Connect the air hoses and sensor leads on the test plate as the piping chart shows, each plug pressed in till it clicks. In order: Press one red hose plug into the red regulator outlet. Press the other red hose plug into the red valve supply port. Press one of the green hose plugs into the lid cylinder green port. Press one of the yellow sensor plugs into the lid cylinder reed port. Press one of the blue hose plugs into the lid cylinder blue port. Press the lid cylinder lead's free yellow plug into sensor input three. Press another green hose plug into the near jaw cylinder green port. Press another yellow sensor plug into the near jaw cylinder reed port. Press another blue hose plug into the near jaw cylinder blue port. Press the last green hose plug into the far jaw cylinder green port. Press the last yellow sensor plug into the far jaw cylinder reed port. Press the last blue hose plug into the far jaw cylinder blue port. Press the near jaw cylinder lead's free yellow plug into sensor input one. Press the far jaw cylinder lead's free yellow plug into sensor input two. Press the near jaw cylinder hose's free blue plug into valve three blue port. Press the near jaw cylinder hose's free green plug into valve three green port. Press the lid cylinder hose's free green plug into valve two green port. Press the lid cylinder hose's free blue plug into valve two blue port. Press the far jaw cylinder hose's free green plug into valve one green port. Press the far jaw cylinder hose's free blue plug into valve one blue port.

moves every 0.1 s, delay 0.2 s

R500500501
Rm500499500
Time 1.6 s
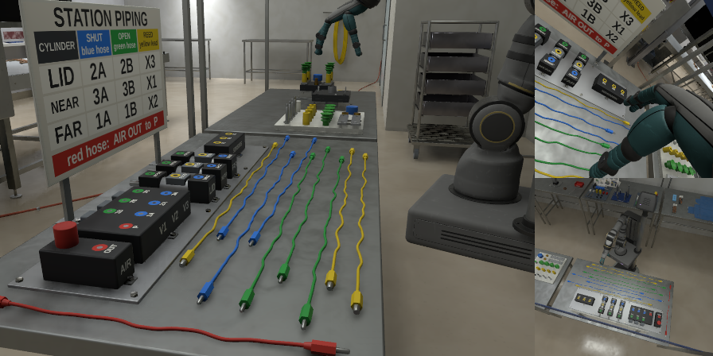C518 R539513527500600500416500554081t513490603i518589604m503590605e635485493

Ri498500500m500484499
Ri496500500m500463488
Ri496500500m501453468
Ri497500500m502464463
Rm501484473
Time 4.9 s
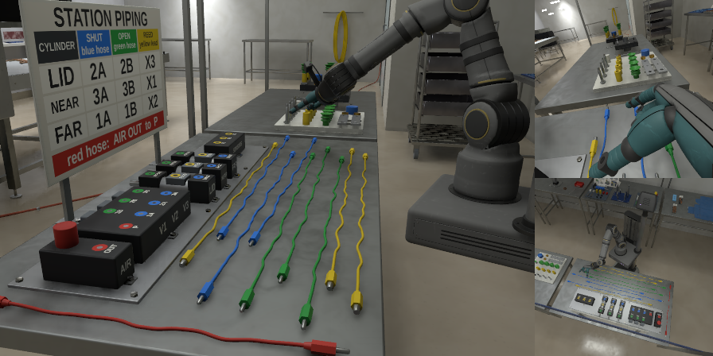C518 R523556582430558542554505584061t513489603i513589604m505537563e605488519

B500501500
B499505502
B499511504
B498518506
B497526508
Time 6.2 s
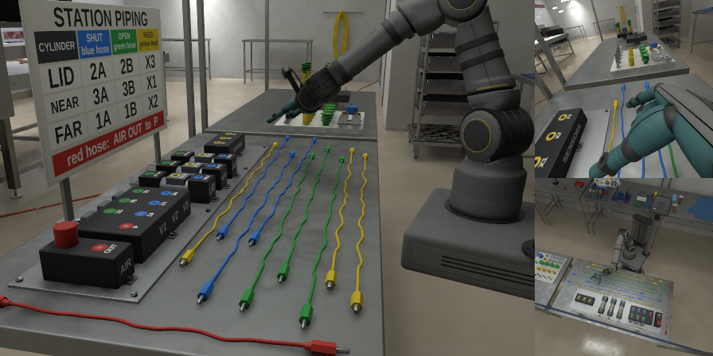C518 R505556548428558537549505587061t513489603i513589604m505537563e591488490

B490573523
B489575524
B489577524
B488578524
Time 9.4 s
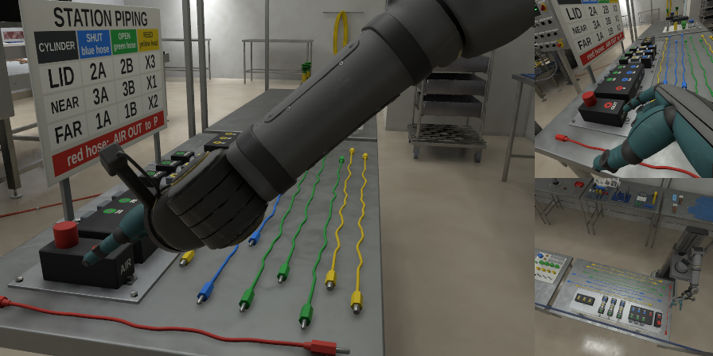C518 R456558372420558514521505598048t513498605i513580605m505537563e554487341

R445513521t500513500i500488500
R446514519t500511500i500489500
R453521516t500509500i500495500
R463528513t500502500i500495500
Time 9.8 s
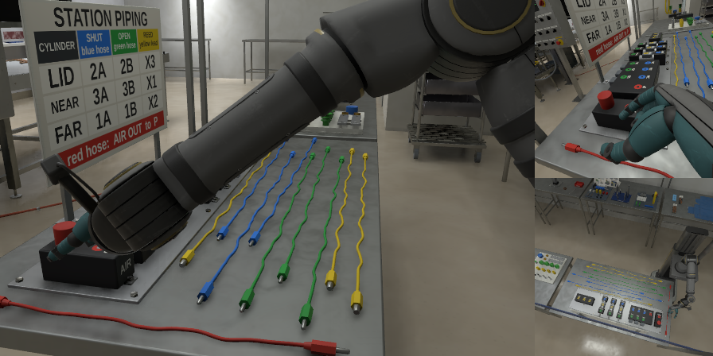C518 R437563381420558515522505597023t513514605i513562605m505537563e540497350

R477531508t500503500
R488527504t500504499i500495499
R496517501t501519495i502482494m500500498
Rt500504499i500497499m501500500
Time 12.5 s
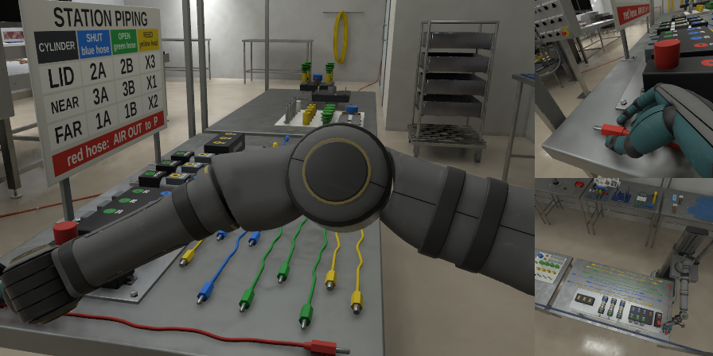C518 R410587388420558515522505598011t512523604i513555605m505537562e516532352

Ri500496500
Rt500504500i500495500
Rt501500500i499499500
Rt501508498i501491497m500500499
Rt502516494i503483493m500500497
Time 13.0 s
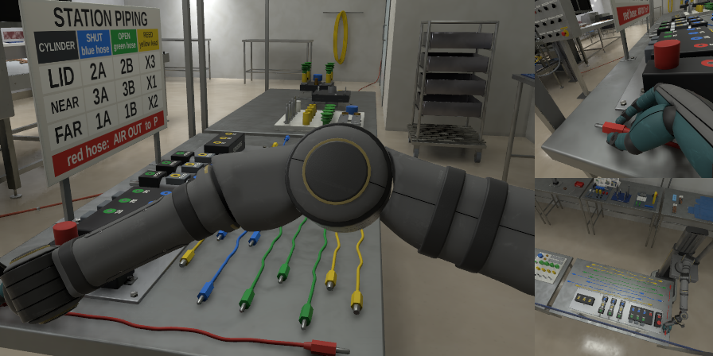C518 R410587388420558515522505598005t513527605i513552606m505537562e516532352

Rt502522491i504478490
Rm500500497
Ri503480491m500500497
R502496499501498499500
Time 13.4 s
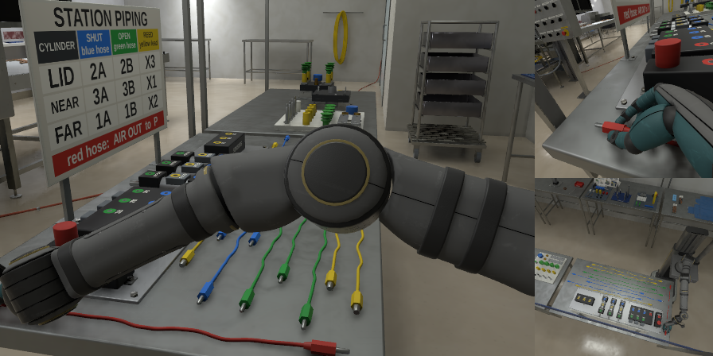C518 R410587388420558515521505598002t513529604i513550605m505537560e516532352

R504484499503496497500m500500497
R507468499506493495500
R509454499508491493500t503514495i502486495m500500498
R511451499510489492500t503508498i501492498m500500498
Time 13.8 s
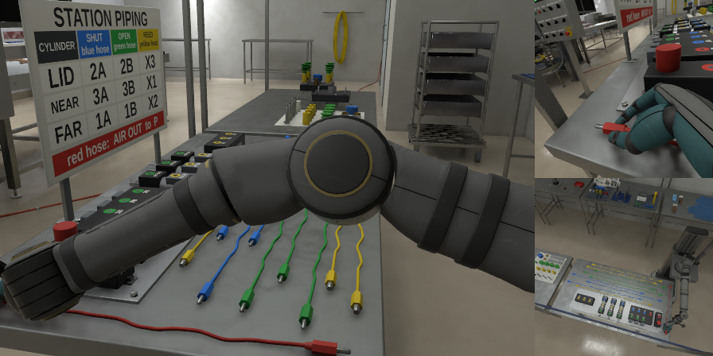C518 R410586388420558514519503598002t512529604i514550605m505537557e517530352

R512453499511488491500m500500498e521465505
R513461500512487491500t503509497m500500498
R513470501513486490500m500501498
R513479502514486489500
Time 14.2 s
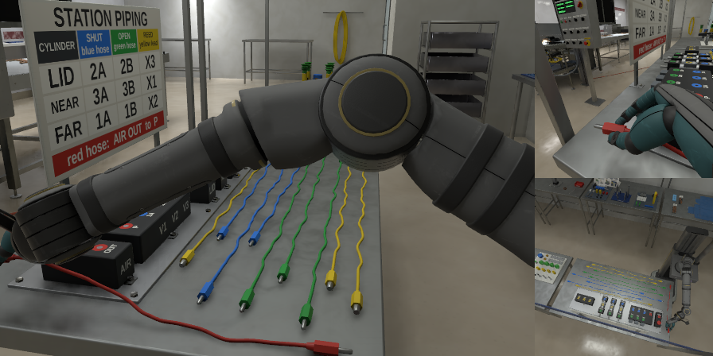C518 R414568387425565511505489599003t512528604i513550605m505537554e523518353

R514486503514485489500
R514490503514485489500t502511497i501490497
R514491504514485489500t502510497i501492497
R513491503514485489500
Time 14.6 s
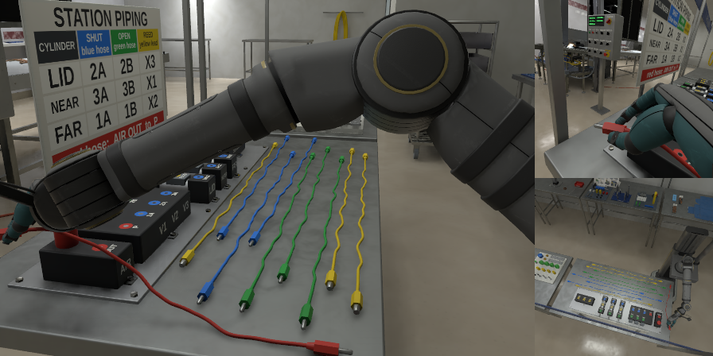C518 R419561388431572510485473595004t512528604i513550605m505538553e529509354

R513491503514485489500
R514491502514484489500
R514491503514484489500
R514490503514485489500
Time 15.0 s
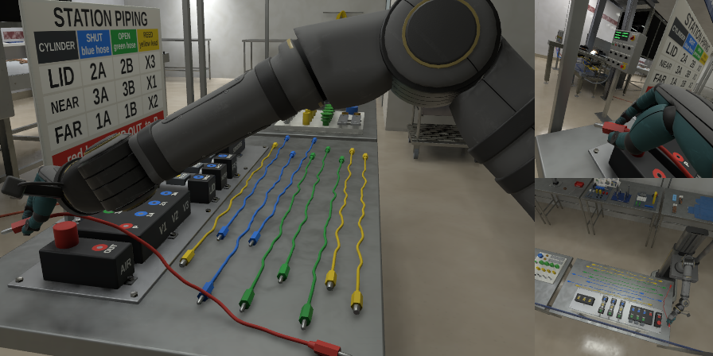C518 R423559389438578511467462586004t512528604i513550605m505538553e535503354

R513491503514485489500
R513491502514485489500
R513491502514485489500
R514491502514485489500
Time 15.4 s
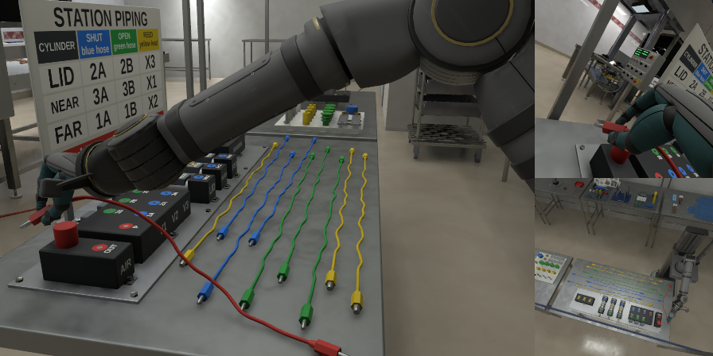C518 R429555390448584515444453568004t512528604i513550605m505538553e540498353

R514491503514485489500
R514491503514484489500
R513491502514484489500
R513493502514485489500
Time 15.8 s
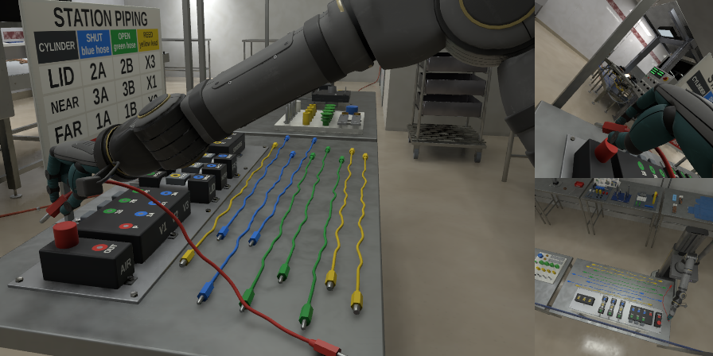C518 R434553391455587521429451550004t512528604i513550605m505538553e545495351

R512493503515485489500
R510495504514485489500
R508497506514485489500
R506500507514485489500
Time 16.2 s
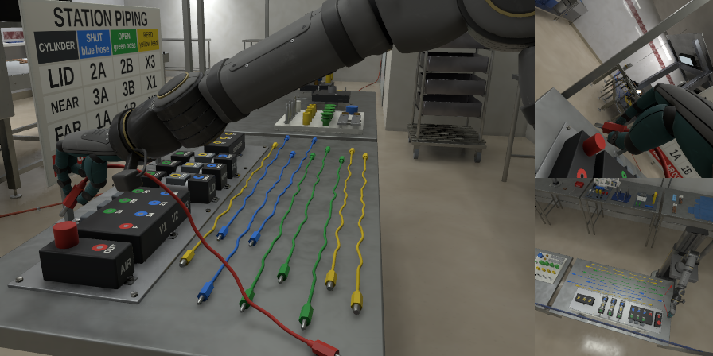C518 R439550392463588530414455524004t512528604i513550605m505538553e548492348

R503502509514485489500
R501505510514485489500
R499505511514485489500
R499506511515485489500
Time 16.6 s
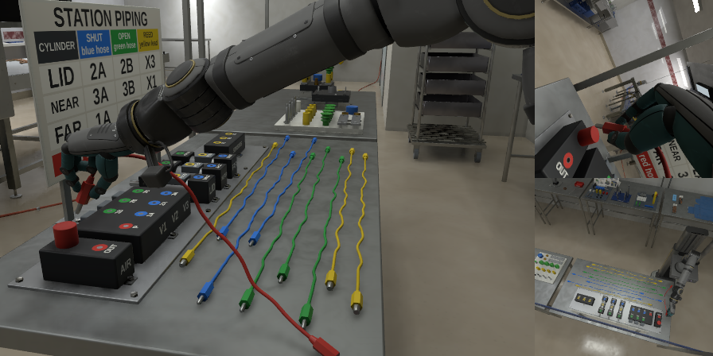C518 R441549395468586539406465500004t513528604i513550605m505538553e547491346

R498506511515484489500
R498506511514485489500
R498506512514485489500
R499510511513486490500
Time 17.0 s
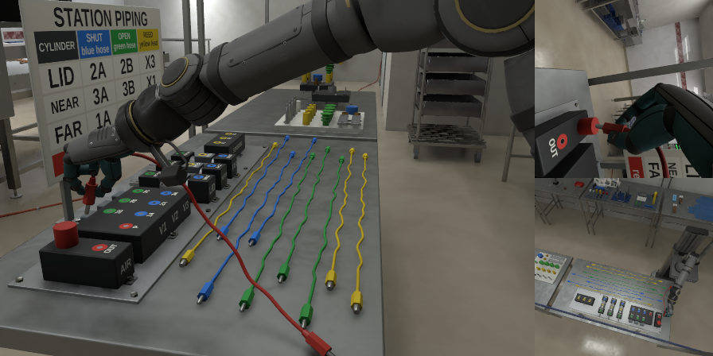C518 R441551398471583547405478480004t513528604i513550605m505538553e545494348

R499517509512487491500
R499523507509490493500
R499526504e492508506
R500522502502498498500e495506504
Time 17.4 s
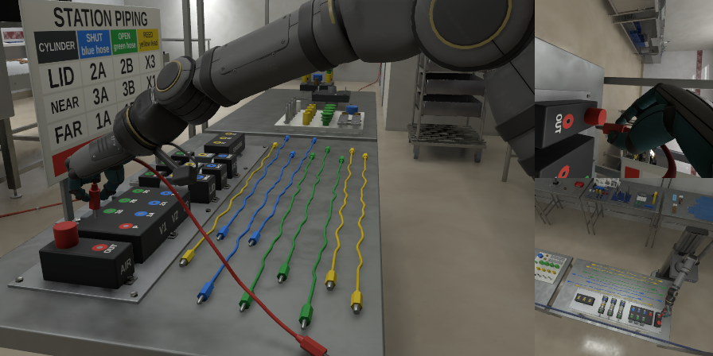C518 R440556402472578556409496459004t513528604i513550605m505538553e542497351

R500513500
hold
hold
hold
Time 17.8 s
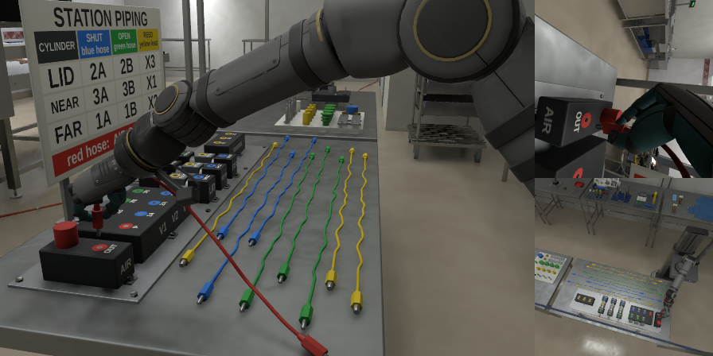C518 R440562403472577557410500456004t513528604i513550605m505538553e540499353

hold
hold
hold
hold
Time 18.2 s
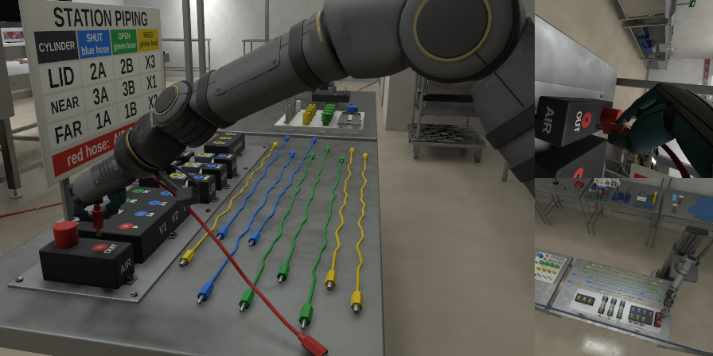C518 R440563403472577557410500456004t513528604i513550605m505538553e539499353

R500501500498500499500
R500502500496500497500
R499502500494500496500
R499502500493500495500
R499502500493500495500
R500502500494500495500
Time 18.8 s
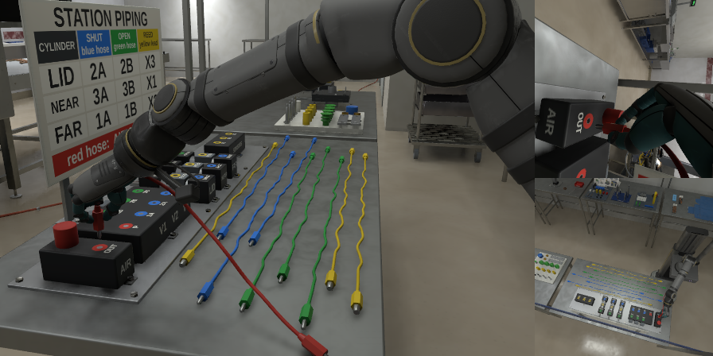C518 R440563403474580555410501456004t513528604i513550605m505538553e538500353

hold
hold
R500499500
hold
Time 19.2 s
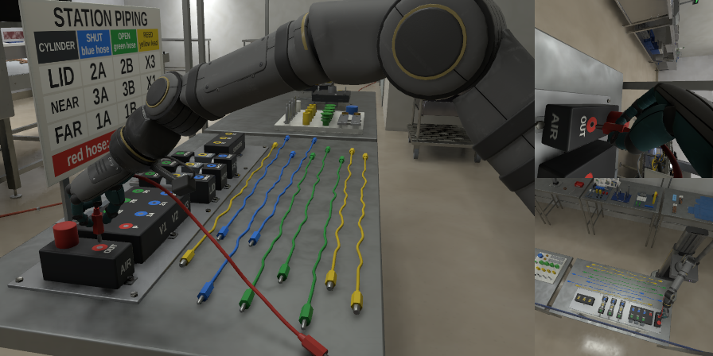C518 R440564403478585549410503456004t513528604i513550605m505538553e536502353

hold
hold
hold
hold
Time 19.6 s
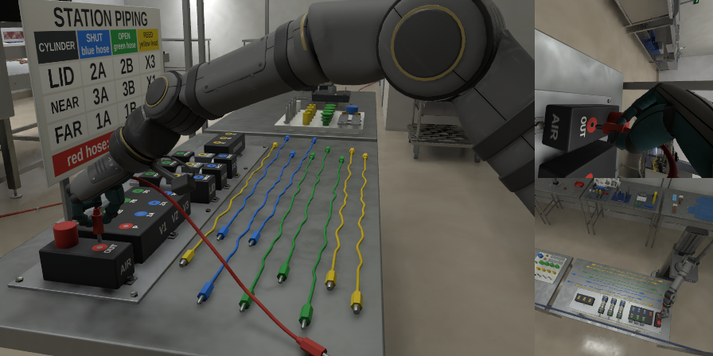C518 R440564403479585548410503456004t513528604i513550605m505538553e536502353

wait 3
R499503500
R499506500
R499509500
R500508500
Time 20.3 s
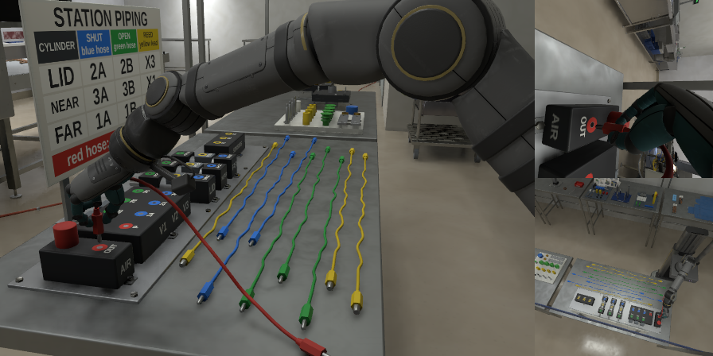C518 R440564403479585549410503456004t513528604i513550605m505538553e536502353

R500506500
hold
R500501500
hold
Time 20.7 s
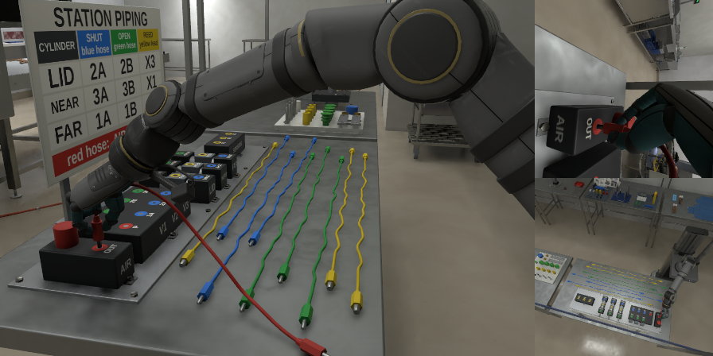C518 R439567403479585549410503456004t513528604i513550605m505538553e535503354

hold
R501503501t502514495i502489496
R502506501
R503509502t502515495i502488496
